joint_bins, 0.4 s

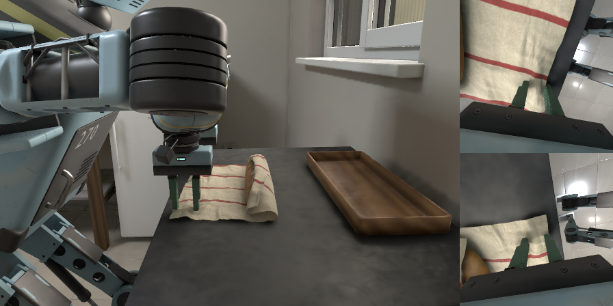R joints 130 33 -107 138 -95 76 15, 321 -113 13, 0 0 -100, -100 1 0, 31. L joints 123 35 -101 138 83 -82 13, 321 116 13, 0 0 -100, -100 1 0, 30. Torso joints 334. Base. Camera 423 -772 309, -1 96 -27, 100 1 -2

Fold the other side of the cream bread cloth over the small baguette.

129 128 129 124 131 129 124 40 128 129 129 124 129 128 125 43 128 128 128 128
